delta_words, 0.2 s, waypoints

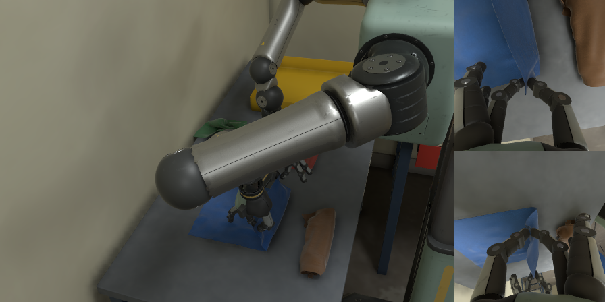R 88 918 1070, 9 96 -27, 92 -18 -34, 0, tips 0 -8 146, 23 84 143, 0 7 148, -23 78 145. L 16 919 865, 8 98 15, 77 4 -64, 0, tips 0 5 144, 23 -78 145, 0 -8 149, -23 -78 145. Base. Camera 998, -4 61 79, 100 7 0

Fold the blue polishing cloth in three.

R left 18 down 9 away 6 tipnear 1 tipright 4t500515493i500505497m500477487r500500500 L left 17 down 8 away 6 tipright 2 open 1t500487494i500500500m500525487r500500500 B500500500
